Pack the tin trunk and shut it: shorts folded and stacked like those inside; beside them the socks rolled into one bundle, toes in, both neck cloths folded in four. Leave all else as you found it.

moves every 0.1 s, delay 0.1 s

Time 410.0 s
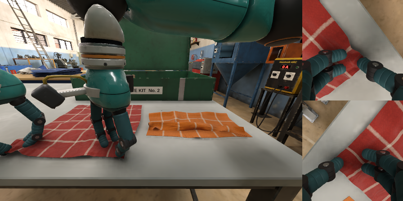C520 R481540291497600503429496570024t500479644i512520646m488519646e556482303 L432540291503600503430504429007t500511641i512487644m488487644e367456257 E500520

R498502502501500501500t500525488i500479492m500479492 Lt500491498i500509498m500509498
Rt500517492i500484494 L501500501t500516508i500489505m500489505
Rt500506499i500493499m500493499 Lt500516508
Rt500500502i500498501m500498500 Li500490504
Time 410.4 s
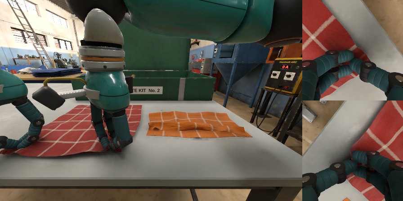C520 R480540291496600504429495570000t500498638i512506642m488506642e556482303 L432540291503600503430505429001t500508642i512491644m488491644e367457257 E500520

Rt500497503i500500501m500500501 Lt500508503i500494502m500494502
Rt500496503i500501501m500501501 Lt500507503i500496502
Rt500495504i500502502m500502502 L500500500t500508503i500496502m500499501
Ri500501501 Lt500508503i500496501
Rt500499502m500500501 Lt500507502
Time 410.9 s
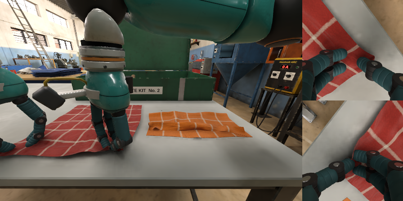C520 R480540291496600504429494570000t500494642i512507644m488507644e556482303 L433539292503600503430505429015t500516645i512483647m488483647e367456258 E500520

Ri500499500m500499500 Li500500499
Rm500498500 Lt500505502i500502500
hold
Ri500499500 Li500501500
hold
Rt500504498i500495499m500496499 L499502500t500505501i500499500m500499500
Rt500514493i500488495m500488495 L499501500
R499501501t500522486i500481490m500481490 L498500499501500499500t500507501i500496500m500496500
